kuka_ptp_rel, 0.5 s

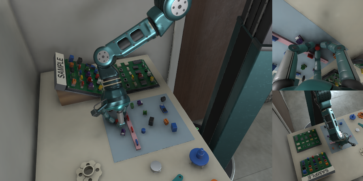R joints -23 18 46 42 -72 69, 376 199 779, 0 0 -100, 45 -90 0, 21, tips 0 -19 152, 16 9 153, -17 10 153. Torso joints 839. Base. Camera 274 686 1370, 5 -74 -67, -100 -6 0

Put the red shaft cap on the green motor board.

PTP_REL {A1 0.00, A2 -0.03, A3 0.06, A4 -0.01, A5 -0.02, A6 0.02}
GRIP(0.0)
SET_thumb({thumb_x 0.0, thumb_y 5.4, thumb_z -0.7})
SET_index({index_x -6.2, index_y -3.9, index_z -0.5})
SET_middle({middle_x 5.4, middle_y -3.5, middle_z -0.8})
